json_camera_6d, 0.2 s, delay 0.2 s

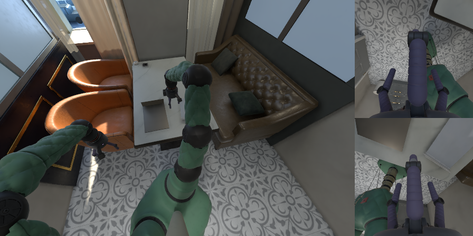R -35 -113 918, 2 59 81, 38 -75 54, 78. L -411 181 706, 0 56 83, 53 -70 48, 102. Camera 973, 0 -56 -83
{"right": {"position": [-0.035, -0.113, 0.918], "rotation": [-0.923, -0.298, 0.242, 0.383, -0.748, 0.541], "gripper": 0.078}, "left": {"position": [-0.411, 0.181, 0.706], "rotation": [-0.845, -0.441, 0.301, 0.534, -0.697, 0.478], "gripper": 0.102}}

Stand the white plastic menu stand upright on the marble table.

{"right": {"position": [0.065, -0.093, 0.979], "rotation": [-0.987, -0.072, 0.142, 0.145, -0.781, 0.608], "gripper": 0.064}, "left": {"position": [-0.411, 0.181, 0.706], "rotation": [-0.845, -0.442, 0.301, 0.534, -0.698, 0.477], "gripper": 0.102}}
